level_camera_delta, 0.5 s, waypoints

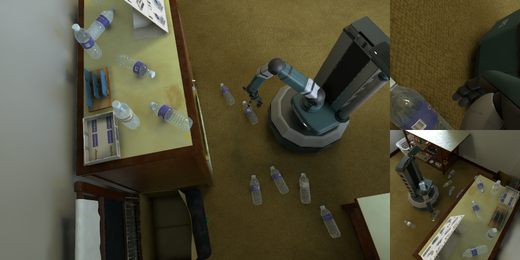R 252 1884 896, -30 88 -37, 87 41 28, 75, tips 15 2 124, 21 92 125, 4 92 125. Base. Camera 2001, -11 93 35, 99 12 0

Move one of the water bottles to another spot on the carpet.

R478588480500493500499t500500500i500500499m500500500 B500500499
